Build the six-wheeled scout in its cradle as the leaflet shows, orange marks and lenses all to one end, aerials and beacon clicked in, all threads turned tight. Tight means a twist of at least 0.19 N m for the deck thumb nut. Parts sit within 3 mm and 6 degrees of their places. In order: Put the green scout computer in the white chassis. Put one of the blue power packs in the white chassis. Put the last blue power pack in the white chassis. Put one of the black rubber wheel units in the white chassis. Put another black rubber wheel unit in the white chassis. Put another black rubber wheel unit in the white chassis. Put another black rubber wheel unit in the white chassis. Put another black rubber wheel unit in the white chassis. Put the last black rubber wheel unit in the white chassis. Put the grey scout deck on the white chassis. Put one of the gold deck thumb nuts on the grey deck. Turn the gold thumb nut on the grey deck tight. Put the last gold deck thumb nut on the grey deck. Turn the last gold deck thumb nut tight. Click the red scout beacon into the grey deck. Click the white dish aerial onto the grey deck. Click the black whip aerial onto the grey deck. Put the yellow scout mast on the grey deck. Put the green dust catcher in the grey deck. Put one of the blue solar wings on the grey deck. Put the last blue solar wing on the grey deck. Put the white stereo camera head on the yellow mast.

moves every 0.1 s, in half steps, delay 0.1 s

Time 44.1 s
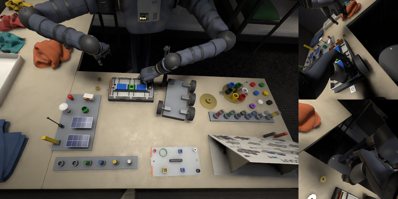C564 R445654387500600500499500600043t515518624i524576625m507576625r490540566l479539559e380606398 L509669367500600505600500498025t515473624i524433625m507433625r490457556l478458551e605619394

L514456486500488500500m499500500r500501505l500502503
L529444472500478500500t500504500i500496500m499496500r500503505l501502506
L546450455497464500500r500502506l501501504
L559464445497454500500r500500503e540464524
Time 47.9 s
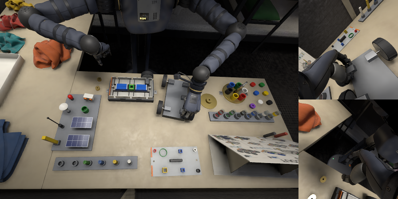C564 R445654387500600500499500600043t515518624i524576625m507576625r490540566l479539559e380606398 L558673320500600500520500598020t515472624i524438626m506438626r490459566l479461559e618614403

Lt501488497i499505498m500504498l501500497
Lr500500497
L500494500t501489497i499506498m500506498r500500497l501499498
L500490500l500500498
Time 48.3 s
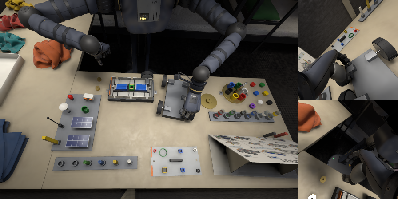C564 R445654387500600500499500600043t515518624i524576625m507576625r490540566l479539559e380606398 L558673320500600500520500598018t515471624i524438625m506438625r490459562l479460556e618614403

L500484500r500500497l500500498
L501484502i499506499r500500497l500500498
L501488502
L498494501r500499497l500499498
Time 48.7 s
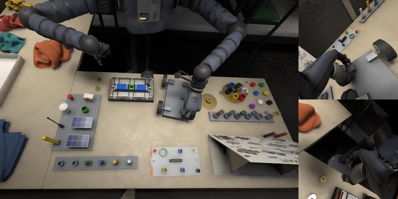C564 R445654387500600500499500600043t515518624i524576625m507576625r490540566l479539559e380606398 L558670320500600500520500598018t515471624i524438626m507438625r490460559l479460553e618612403

hold
hold
L498474501r499499499l500499499
L494444502500504500500
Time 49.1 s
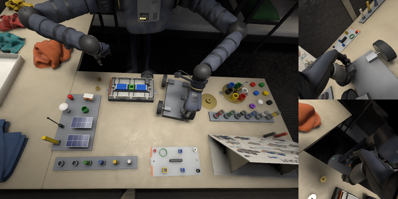C564 R445654387500600500499500600043t515518624i524576625m507576625r490540566l479539559e380606398 L558668320500600500520500598018t515471624i524438626m507438625r490458557l478459552e618612403

L480416511500516500500
L462404520500530500500e502450496
Re500500500 L447412527499542498500
L437432533500550497500
